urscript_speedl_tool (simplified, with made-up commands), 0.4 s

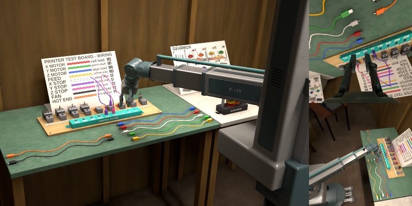R -111 750 1716, -20 91 37, -97 -13 -20, 24. Base. Camera 1691, 2 40 92, 100 -4 0

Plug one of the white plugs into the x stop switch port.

speedl(in_tool([0.037, -0.018, 0.026, 0.17, 0.82, 0.85]), a=5)
rq_move(191)
set_base([0.000, 0.000, 0.000])
